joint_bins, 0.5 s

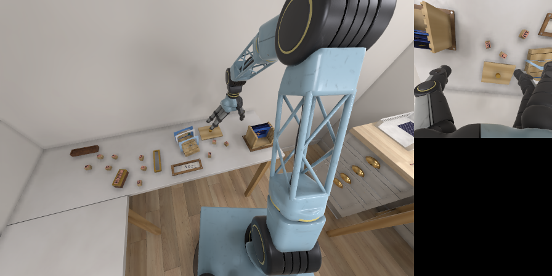R joints -5 26 5 108 -3 48 -100, 668 89 187, -2 -1 -100, -36 93 0, 142, tips 0 -84 176, 30 124 157, 0 82 178, -30 122 159. Torso joints 559. Camera 16 205 825, 63 2 -78, 3 -100 0

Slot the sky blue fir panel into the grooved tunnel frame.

94 137 133 113 125 134 155 237 128 128 128 128 128 128 128 128 128 128 129 127 128
